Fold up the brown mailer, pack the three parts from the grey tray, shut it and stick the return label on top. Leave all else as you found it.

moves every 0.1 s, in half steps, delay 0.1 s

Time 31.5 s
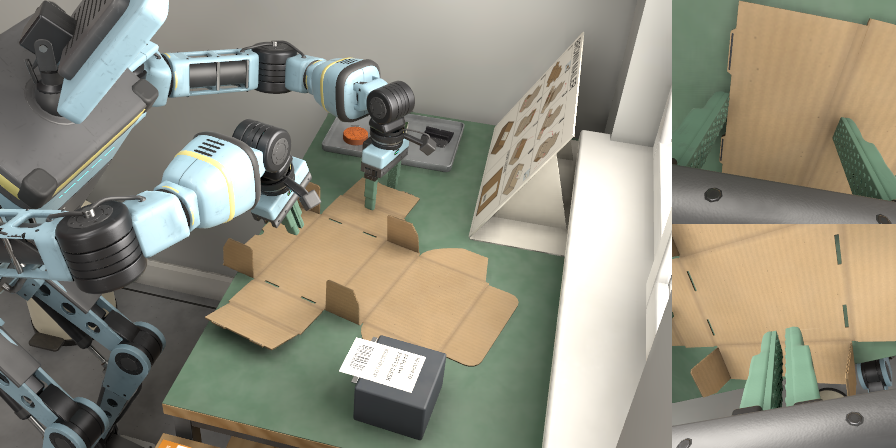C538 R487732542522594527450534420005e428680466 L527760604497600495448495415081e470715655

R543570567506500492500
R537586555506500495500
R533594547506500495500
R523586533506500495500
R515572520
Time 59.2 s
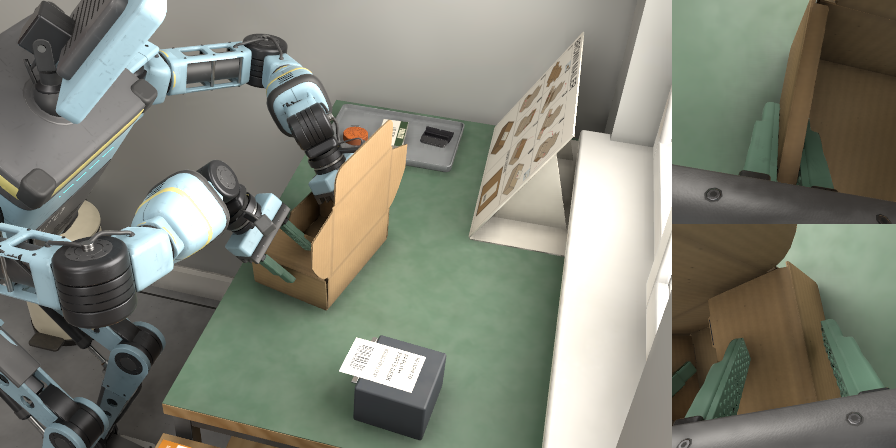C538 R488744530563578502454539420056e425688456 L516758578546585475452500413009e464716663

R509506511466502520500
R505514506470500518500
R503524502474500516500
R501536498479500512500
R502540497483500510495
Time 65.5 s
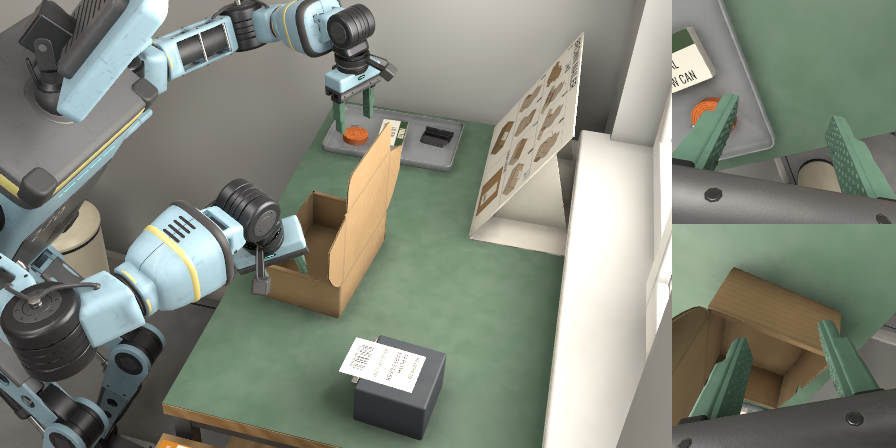C538 R482733511519588543404527489052e413694438 L513733634504600504427505432068e454702677

R502488480540532513500 L508512572524524524500e512484489
R506492477540530516503 L507526573521520519500e503480500
R516486470546534515500 L506542578512512511500
R537482465548530512500 L504548567507504505500
R567482464542518503500 L502530536502500501503
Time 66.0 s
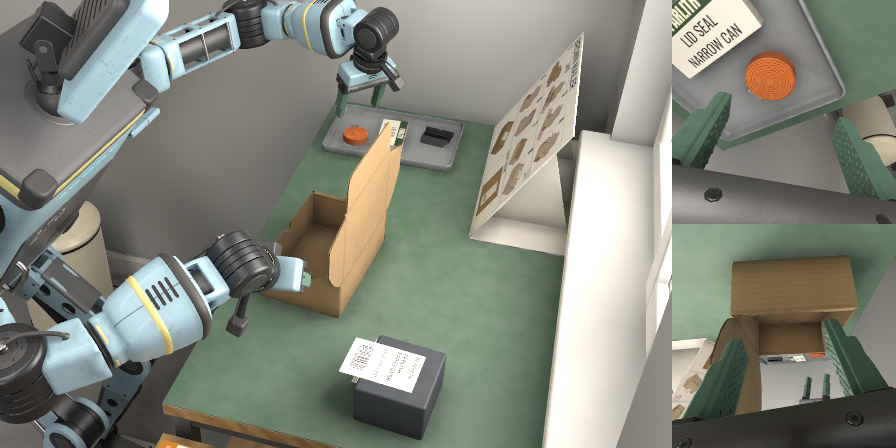C538 R484729504526569568404507529059e403703429 L514739654487596523414500449078e455699676

R590484463533508494500
R597486463529502491500
R580488470521500491500
R543494484512500494500
hold
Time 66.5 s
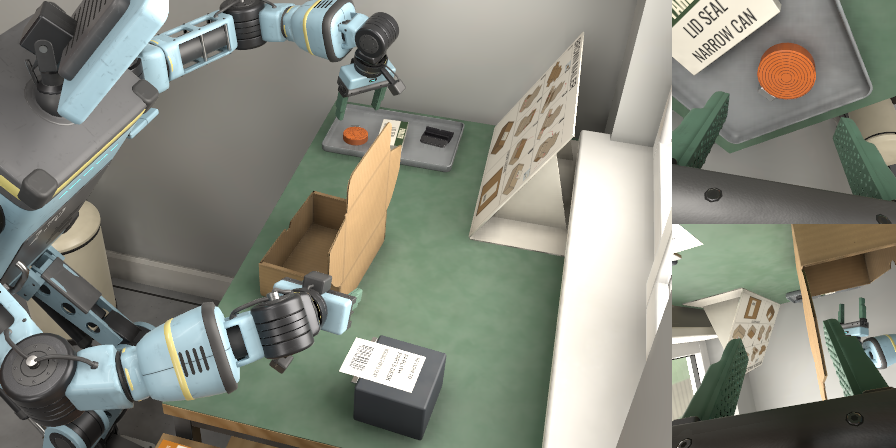C538 R505725494533544583407499537059e412713437 L515743658486596524414500449081e453700677

hold
hold
hold
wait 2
R499498502 L498500499
hold
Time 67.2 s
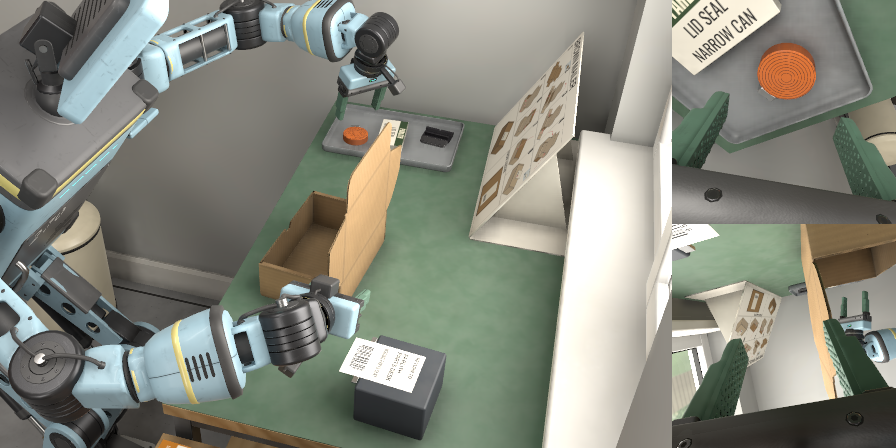C538 R506725493534542584407500538059e412713438 L515742658486596524414500449081e453700677

hold
hold
L499538504500502500495
L497576508
L498580506
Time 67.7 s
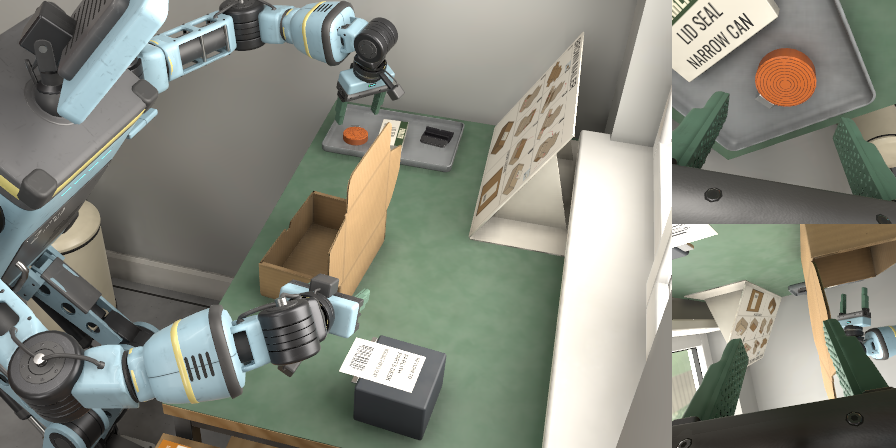C538 R506725493534542584407500538059e412713438 L514748659486596524414500449076e453701677

L499562502
L500534500
L500512500
L500500500500500500500
L500500500500500500488
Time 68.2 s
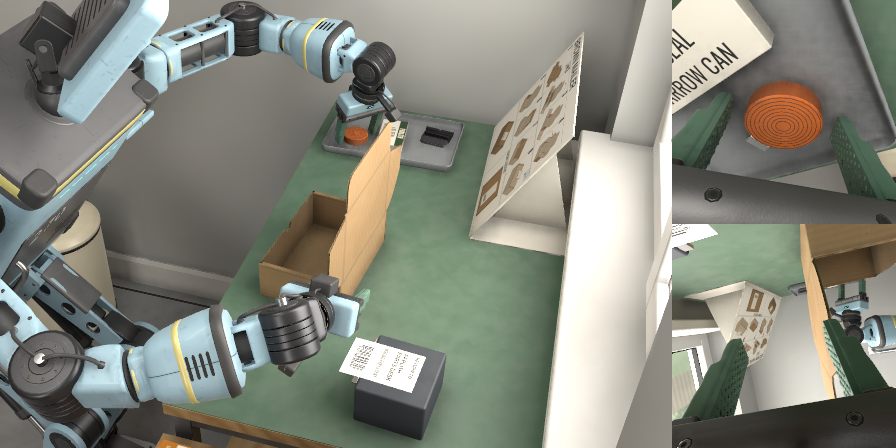C538 R506725494534542584407500538059e412713438 L514759659486596524414500449076e452704678

hold
hold
hold
L500500500500500500487
hold
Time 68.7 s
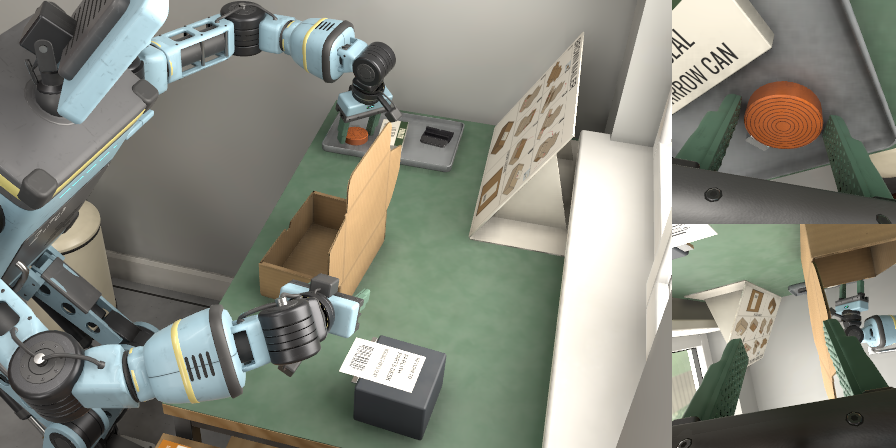C538 R506725494534542584407500537059e412713438 L514759659486596524414500449057e452704678

hold
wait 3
L500454490
L499408480e506476495
L496390470500504500500e512472489
L494400459502510501500e515474486
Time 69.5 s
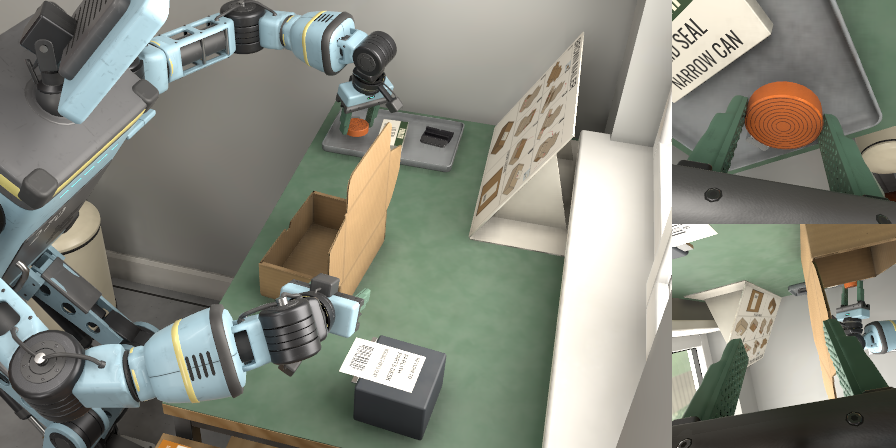C538 R506725494534542584407500537059e412713438 L514749657487596524414500449055e453702677

L493428437502526501500e521476481
L492458411501542498500e523480477
L489484397500550497500e526486474
R500500500 L489496394500552497500
L488500392500552497500
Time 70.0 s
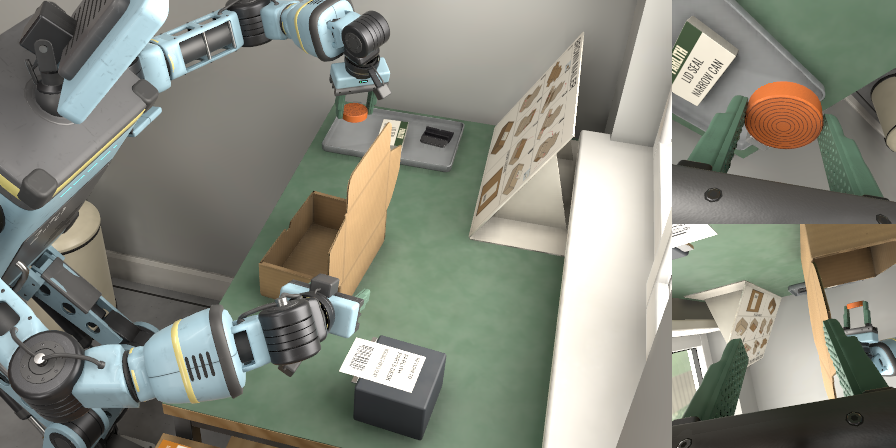C538 R506725494534542584407500537059e412713438 L512733638495596527403502476055e458696672

Re500500500 L489502390500552497500e532482459
L489502390498546499500e531466453
L488498392498538499500e535468444
L488500389498530499500e537476438
L488500389498520499500e535470429
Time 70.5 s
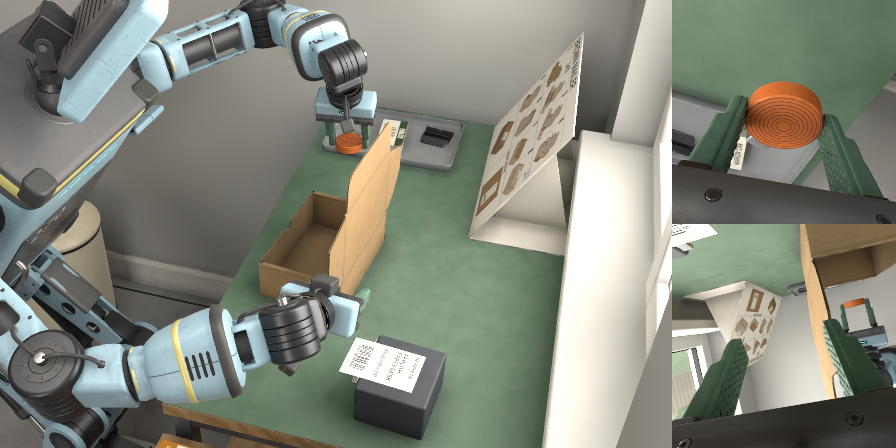C538 R506725494534542584407500537059e412713438 L509733608510596526402504520055e467690660

L489500390500514500500e534470421
L488500392500510500500e532478413
L488502392498510499500
L489510394498510499500
L489540414500508500500
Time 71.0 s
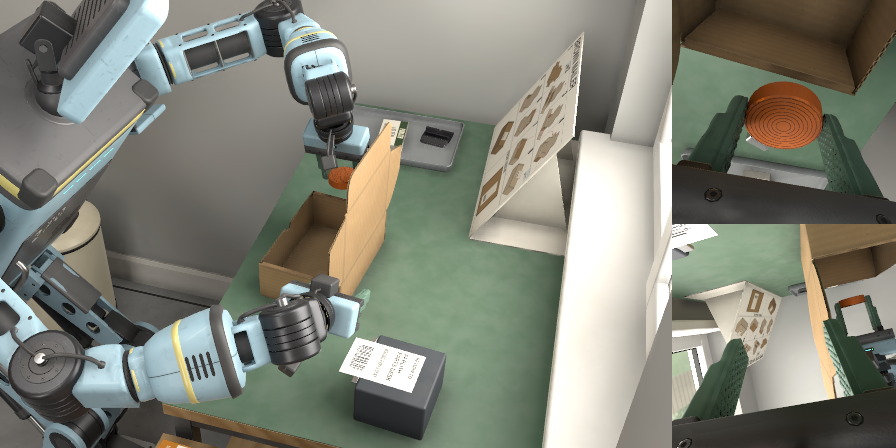C538 R506725494534542584407500537059e412713438 L507733578514596525406505534055e476684638

L493572441
L498596472498502499500e510538475
L500602493498502499500
L499580502
L499552502500500500510
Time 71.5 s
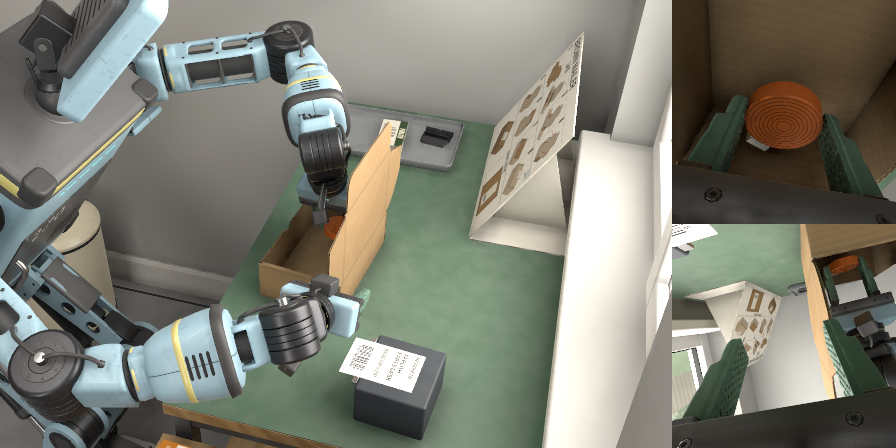C538 R506724494534542584407500537059e412712438 L505752565515596524408505538055e480692626

L500522500500500500504
L500508500
R500500500
L500500500500500500508
hold
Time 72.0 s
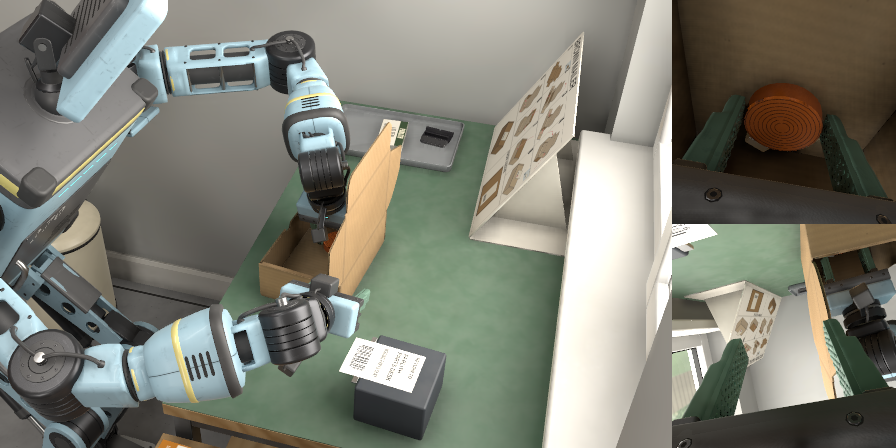C538 R506725494534542584407500538059e412713438 L505759565515596524408505538059e481696625

hold
hold
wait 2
L500454500
L502410501
Re501500498 L502392504e493444507
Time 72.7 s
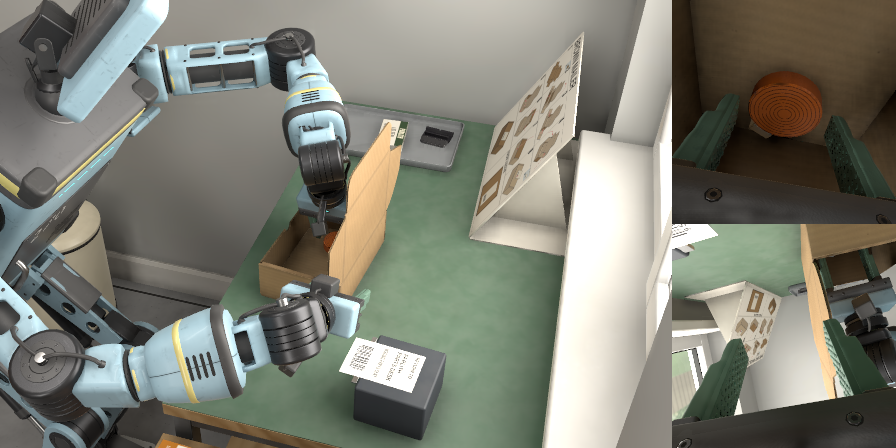C538 R507725494534542584407500537059e412713438 L505753565515596524408505538067e481695626

L504400515
L515426545500498500500
L526456577
L531482598502498501500
L532494601502496501500e477500574
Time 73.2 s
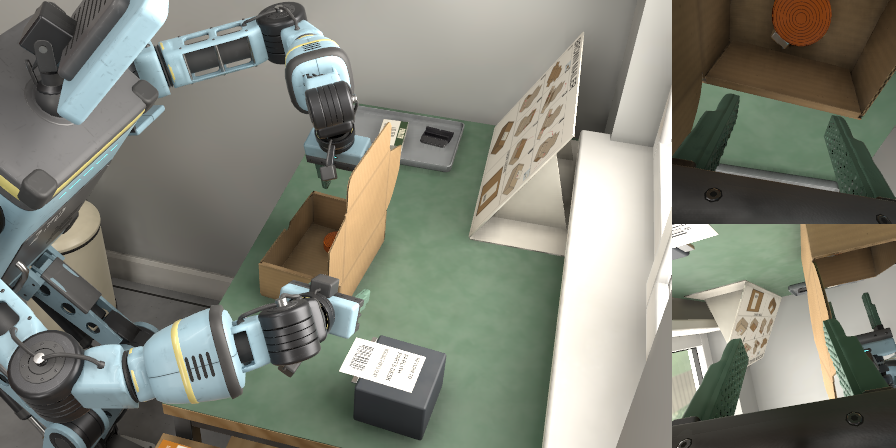C538 R506725494534542584407500538059e412713438 L509733577515596524407505537067e478685634

L533498599
L533500599500496500500
L532502603502494501500
L532500601502494501505
L533500599502492501500e473508549
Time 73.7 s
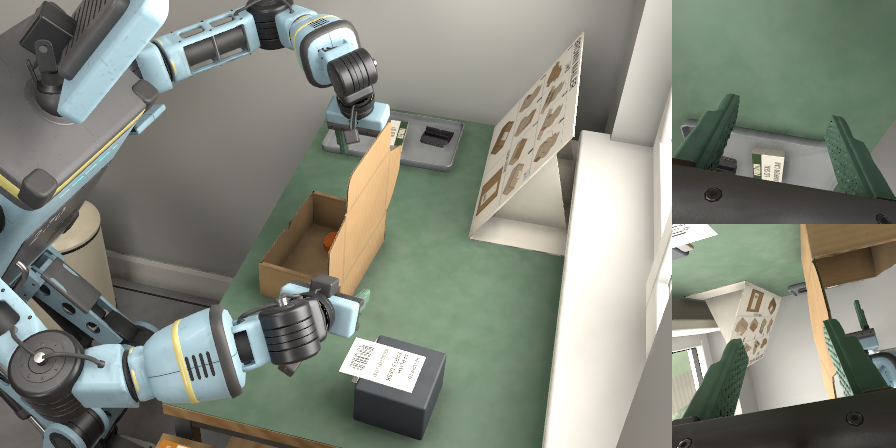C538 R506725494534542584407500538059e412713438 L517733605513596525406504533067e471687654

L533500602502490501503e471502545
L532500601500488503500
L532500601500486503504
L532498601502486501500
L532500601502488501503
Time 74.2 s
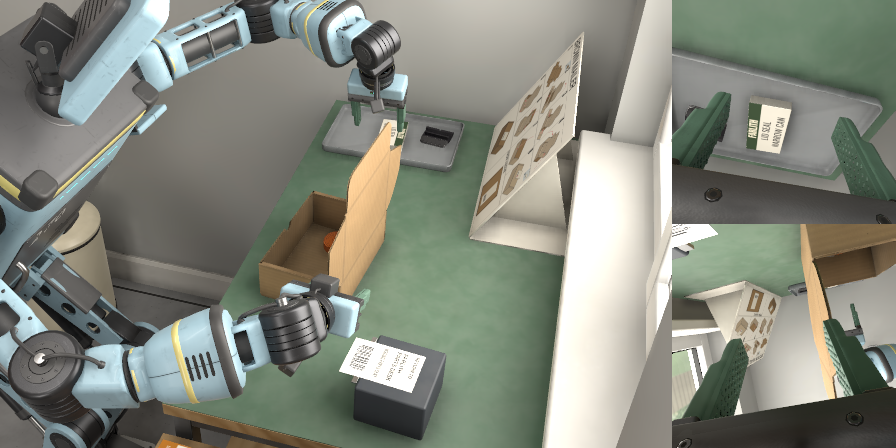C538 R506725494534542584407500538059e412713438 L526733632508596526403502523079e463690665

L532508601500488503500e490504515
L531518598500490503500e492506511
L528538588502494501500e493512510
L526554577e494514508
L517538546e499512504
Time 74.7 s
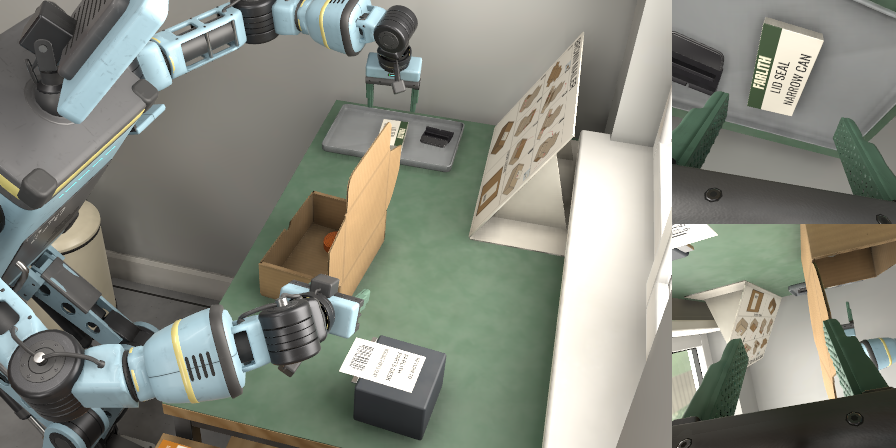C538 R506725494534542584407500538059e412713438 L534739658504596527401500515082e460692669

L504514515
hold
hold
hold
hold
L501540496500504500497
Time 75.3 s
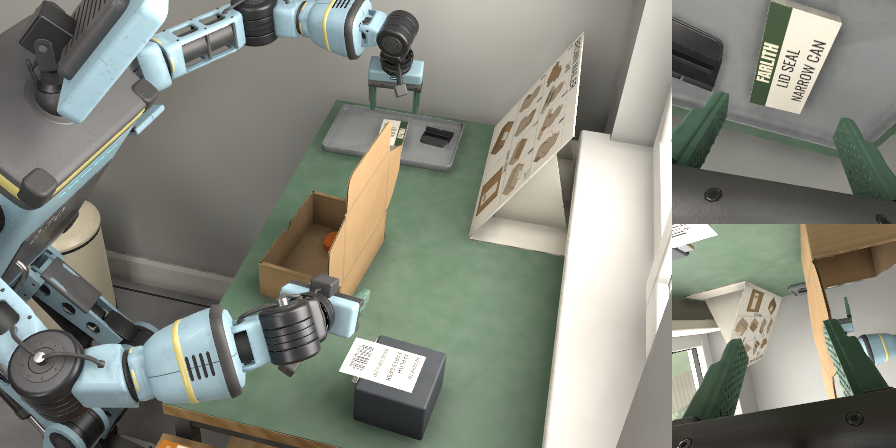C538 R506725494534542584407500538059e412713438 L535742662504596527401500515082e460694670

L499576492500508500500
L499582494500508500500
L500562497
L500534500
hold
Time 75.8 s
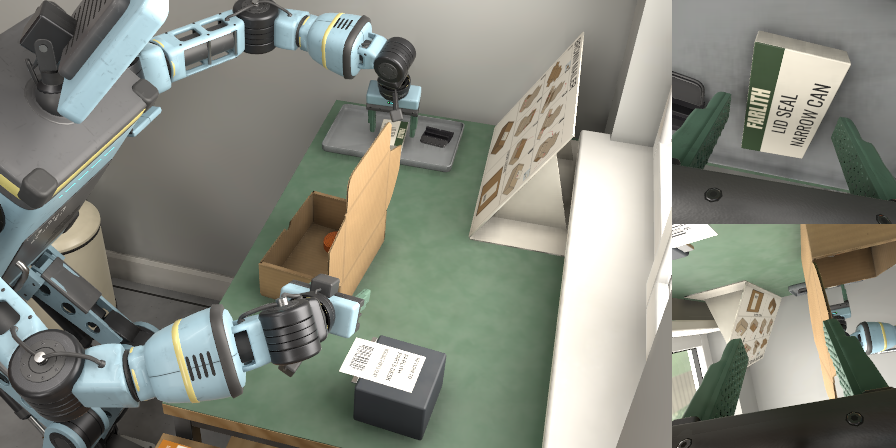C538 R507725494534542584407500537059e412713438 L535757661505596527402500519079e460699670

hold
L501500498500500500488
L500500500
hold
hold
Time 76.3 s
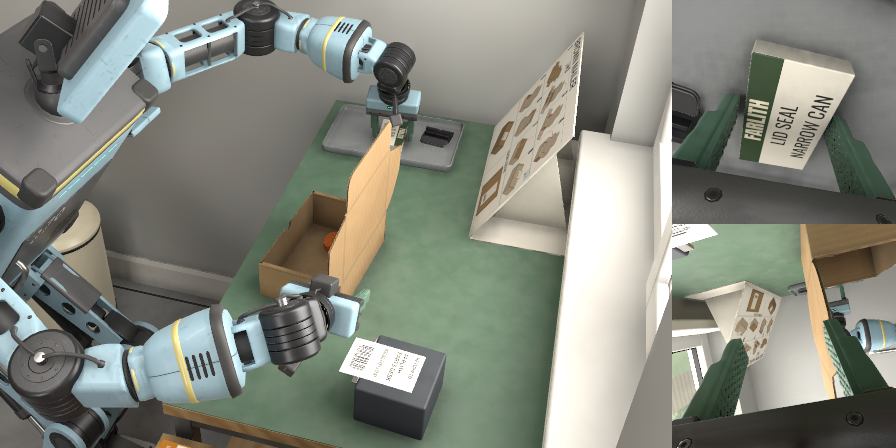C538 R506725494534542584407500537059e412712438 L535759661505596527402500519067e460699670

L500500500500500500488
hold
hold
hold
L497452490
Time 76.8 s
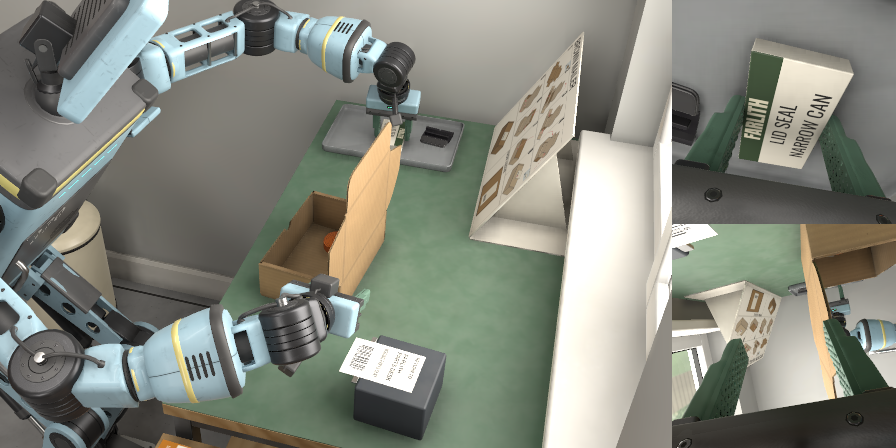C538 R506725494534542584407500537059e412712438 L535759661505596527402500519057e460699670

L494406481e499468502
L491390471e499460494
L487400459500502500500
L479430436500504500500
L470462410498508499500
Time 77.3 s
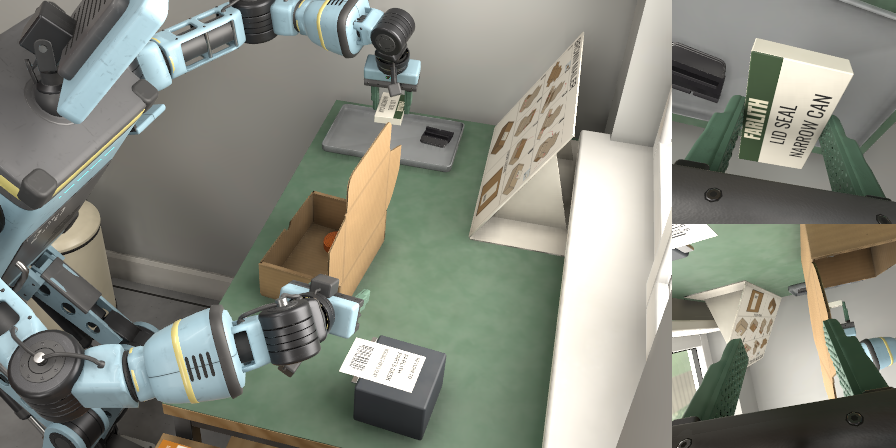C538 R506725494534542584407500537059e412713438 L533736653506596527402501520057e460692670

L465486397500510497500
L464496394500510497500e513490482
L464500394498510499500e517488475
L464500394498510499500e522490469
L463502393498510499500e528492461
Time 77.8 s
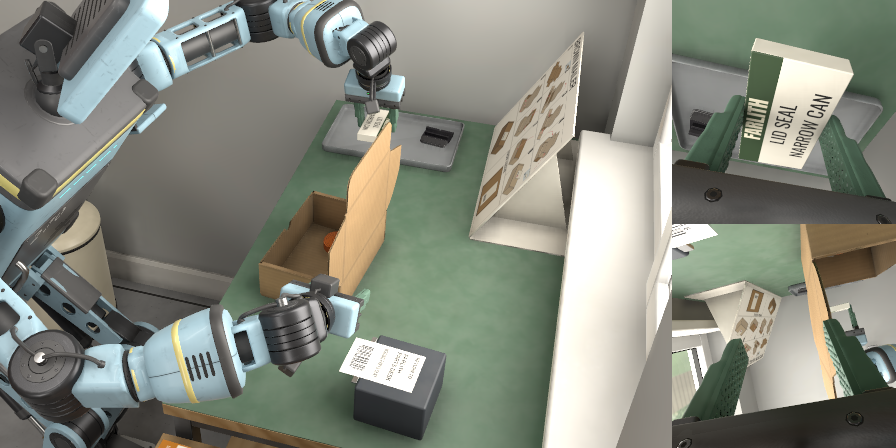C538 R506725494534542584407500537059e412713438 L523733625511596526404503529057e463689665

L463502393498508499500e528486454
Re497500498 L464502394498506499500
L464500394498504499500
L466496393498504499500
L463504393
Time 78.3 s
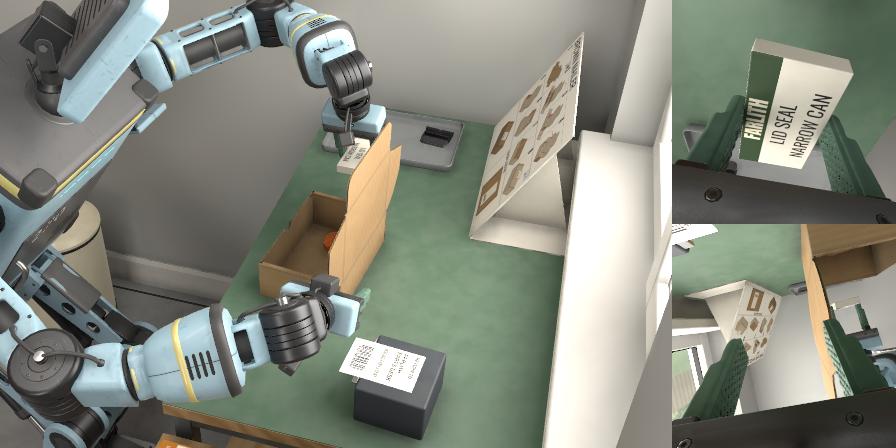C538 R506724494534542584407500538059e412712438 L514733596514596524406505535057e471685652

L464502394500502500500
L464500394
L463500393498502499500
L463500393e511476412
L463500393e502464406
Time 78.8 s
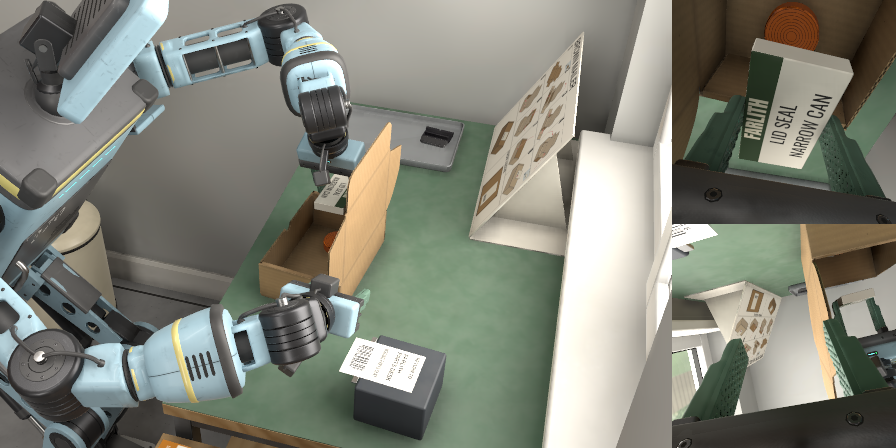C538 R506725494534543584407500537059e412712438 L504733567515596524407505537057e478684630

L467506398500502500500e501482405
L473538417e503510423
L480572442
L491596471
L497604490
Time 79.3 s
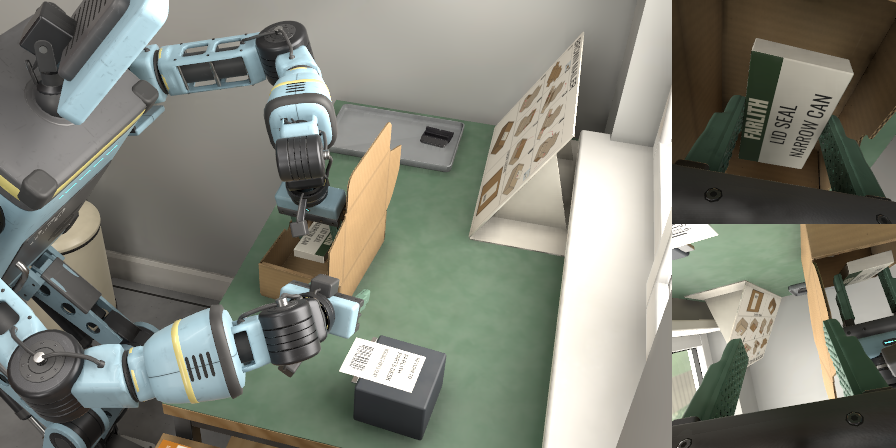C538 R506725494534542584407500537059e412712438 L497743545515596524407505537057e479683608

L500582500
L499552502498502499505
L499524502
L500508500
hold
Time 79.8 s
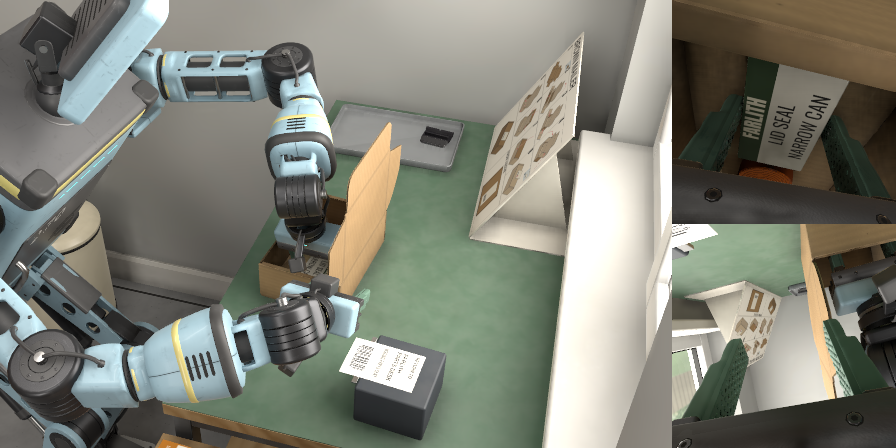C538 R506725494534542584407500537059e412712438 L497759545516596524408506538062e481693606

L500500500500500500507
hold
hold
hold
L500456500e496468502
L502412501
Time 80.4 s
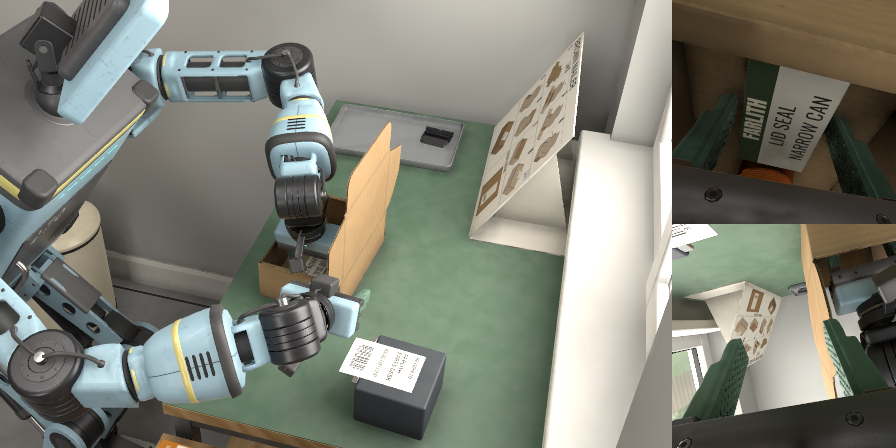C538 R506725494534542584407500538059e412712438 L497759545515596524408505538069e481693606

L503390502
L505404513
L516424543
L526454574e496478568
L533480592502498501500e494486581
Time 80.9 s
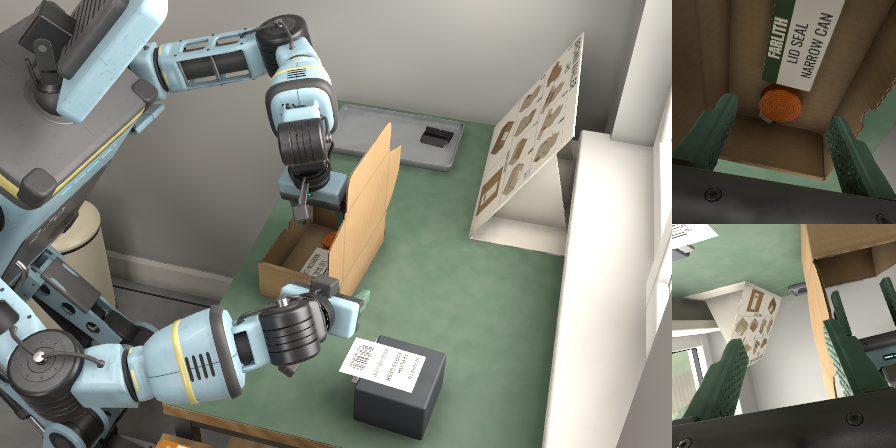C538 R506725493534542584407500538059e412712438 L499734551516596523408506538069e479681612

L537494597
L537500597
L536502601
L536500599
L536500599e477504574
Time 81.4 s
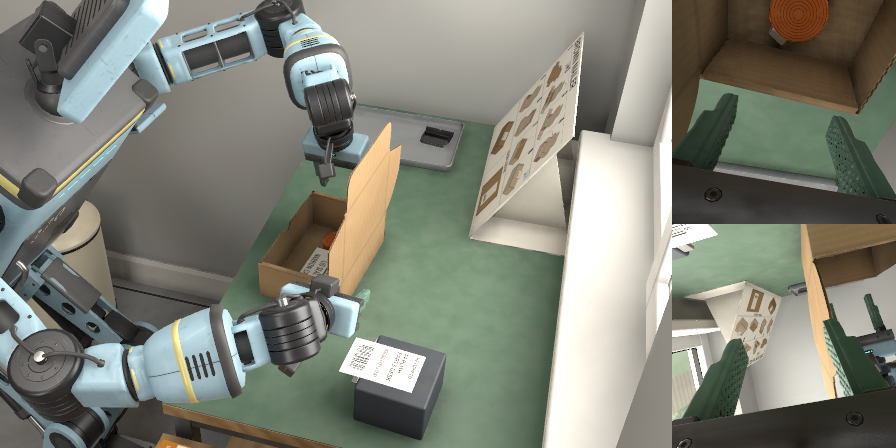C538 R506725494534542584407500538059e412712438 L508733578515596524407505537069e477682635

L536500599502500501500
L539498598502500501503
L542500596
L546500594500500500503
L552500590500500503500e479504537
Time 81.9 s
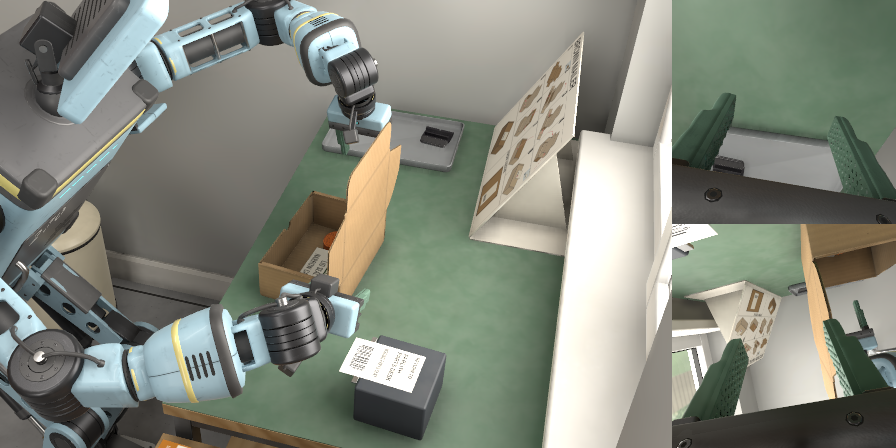C538 R506725494534542584407500538059e412712438 L519733604514596524407504538074e470685653

L558500587500500503503
L561498584502500501500
L562500585502500501504
L563500584502500501500
L564500582502500501504e506500492
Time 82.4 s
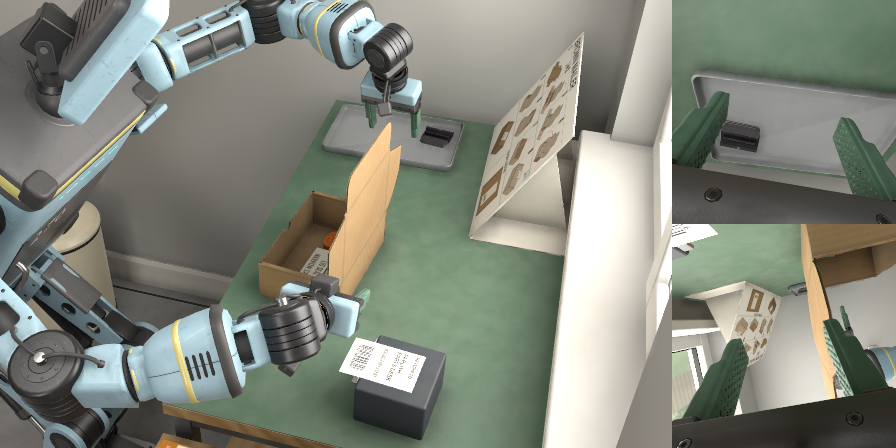C538 R506725494534542584407500538059e412712438 L535733628512596524407502538081e467687660

L563500581502500501500e512500484
L563500581502500501503e516500474
L561508577e521506466
L558514570e528508456
L547524558503500500500
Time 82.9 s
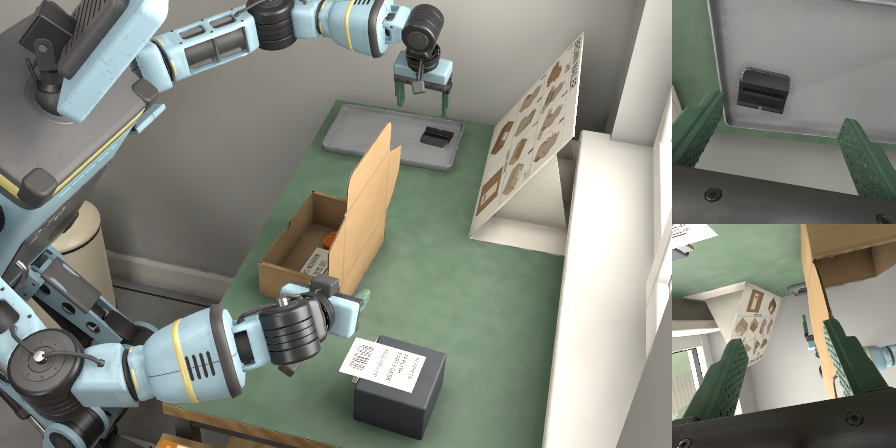C538 R506725494534542584407500538059e412712438 L551734650510596525407500538088e470688654

L535532544
L532536535
L526532528500500500500
L516520516
hold
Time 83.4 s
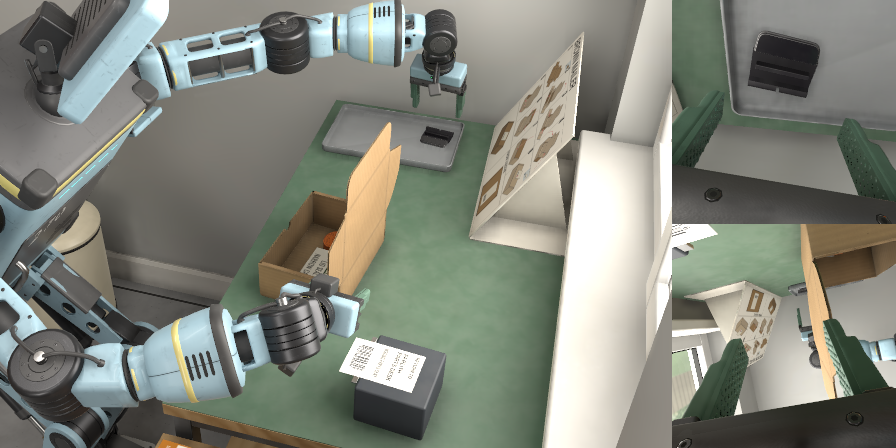C538 R506725494534543584407500538059e412712438 L559742661510596525407500538088e477694641

hold
hold
hold
L500534503501502498492
L501564506502502497490
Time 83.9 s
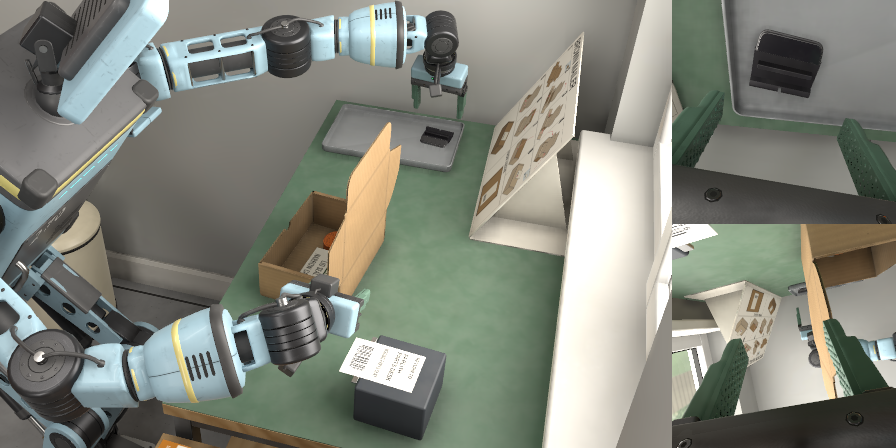C538 R506725494534542584407500537059e412712438 L560743661510596526407500538088e478694638

L501568506
L502554501
L500544500
L500538500
L500522500
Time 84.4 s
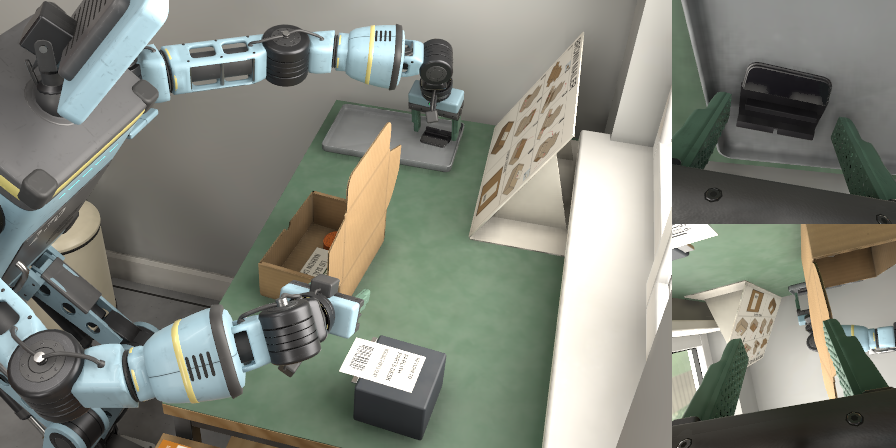C538 R506725494534542584407500538059e412712438 L560758662512596527408501538078e477701643

hold
L500506500502500501500
hold
hold
L500506500500500503488
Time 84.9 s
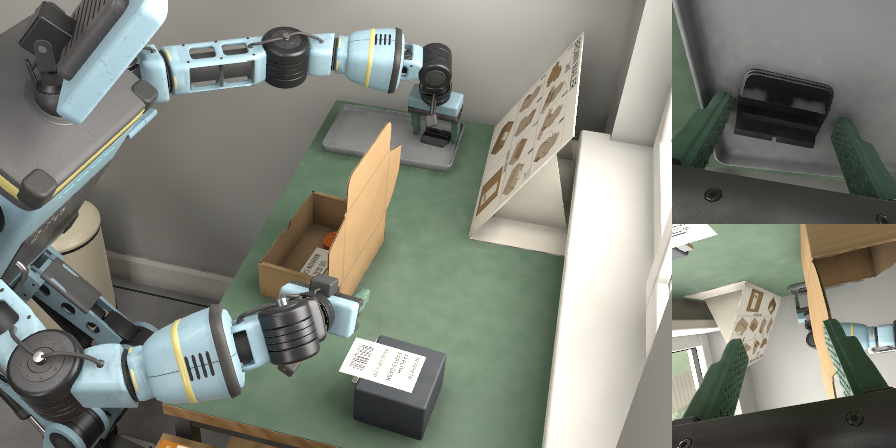C538 R506725494534542584407500537059e412712438 L560759662512596527408501538078e477703642

hold
hold
hold
L497506500500500503488
hold
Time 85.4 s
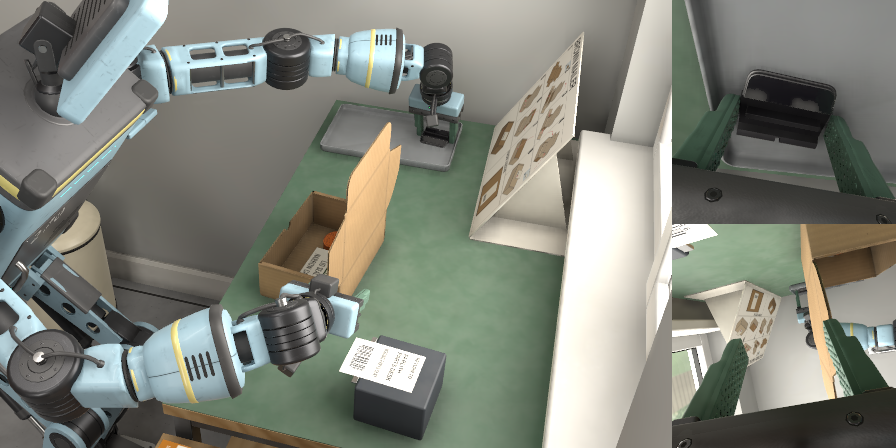C538 R506725494534542584407500538059e412712438 L560759662512596527408501538064e477703641

hold
hold
L492460494
L486414488
L484388481500500500500e484438530
L480394473e482440529
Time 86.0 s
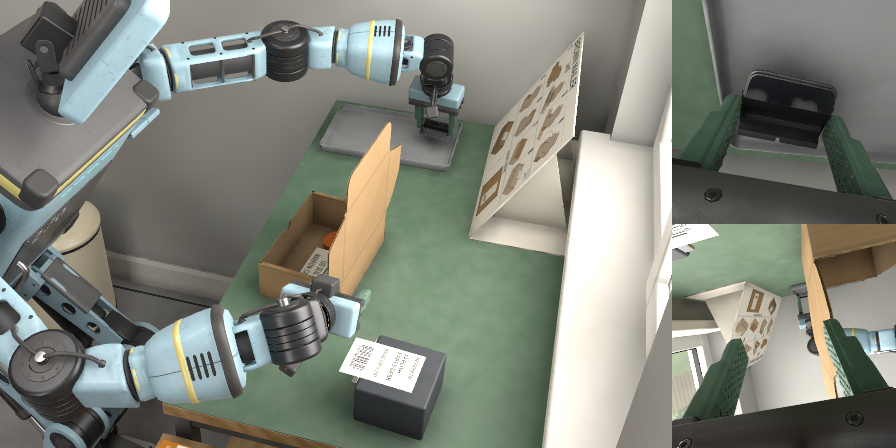C538 R507725494534542584407500537059e412712438 L559751661511596527408500538063e476698645

L468424455500500500500e476454537
L457456440498500499500e471474548
L446480430e473486545
L437492419498500499500e474492540
L433496411e483494527
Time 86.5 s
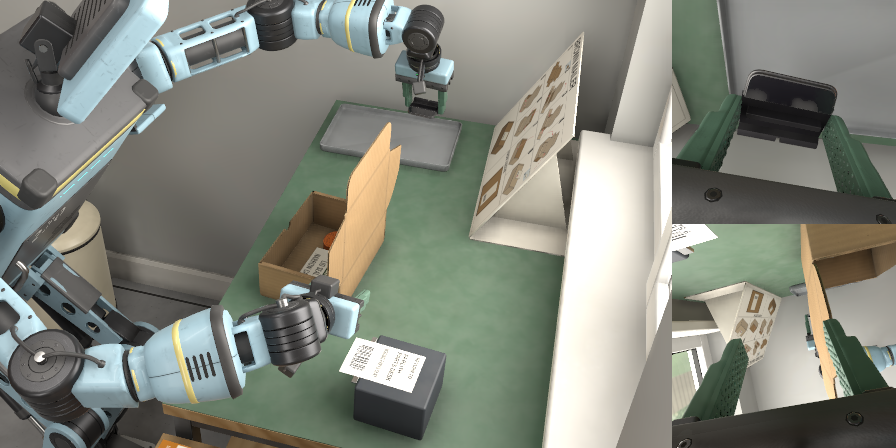C538 R506725494534543584407499537059e412713438 L549733648512596527408501538063e470688655

L431502410498498499500e487496518
L433502411
L433502411498500499500
L435502408
L436502406498500499500e512492479
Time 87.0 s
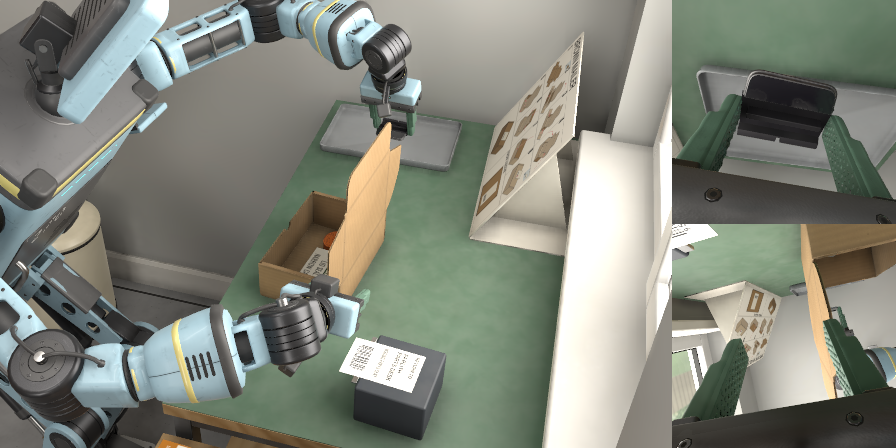C538 R506725494534542584407500537059e412712438 L531733624514595526408503538063e467686660

L440502404e515484469
L444502402
L449502398
L456500396498500499500
L459502395e526486432
